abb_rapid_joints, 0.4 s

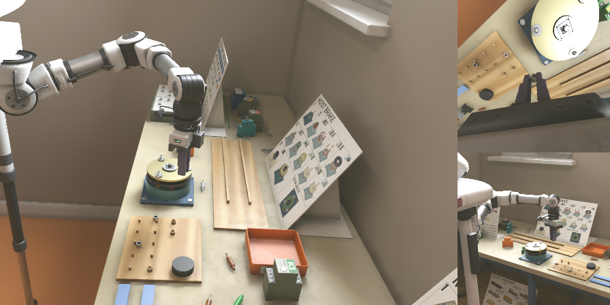R joints -26 110 90 96 70 88 -48, 720 -206 136, 0 0 -100, 36 93 0, 12. Torso joints 608. Base. Camera 692 -1167 684, 13 88 -45, 99 -9 11
MoveAbsJ [-26.5,109.8,90.1,95.8,70.5,87.7,-47.9], vmax, fine, tool0;
g_MoveTo 12.0;
Set_torso [608.1];
Set_base [0.0,0.0,0.0];

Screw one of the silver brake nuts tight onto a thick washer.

MoveAbsJ [-42.7,109.1,84.6,109.8,70.5,88.3,-64.1], vmax, fine, tool0;
g_MoveTo 7.5;
Set_base [0.0,0.1,0.0];
